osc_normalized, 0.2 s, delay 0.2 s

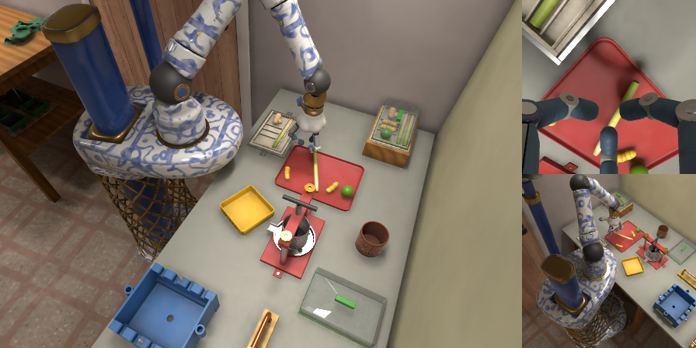R 437 119 77, 0 0 -100, 100 3 0, 23, tips 0 -20 132, 17 10 133, -17 10 133. Base. Camera 446 -669 882, -13 61 -78, 98 21 0

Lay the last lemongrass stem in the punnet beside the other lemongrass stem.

[0.044, -0.047, -0.006, 0.003, -0.001, 0.030, 0.66, 0.000, 0.000, 0.000, 0.000, 0.000, 0.000, 0.000, 0.000, 0.000, 0.000, 0.000, 0.000]
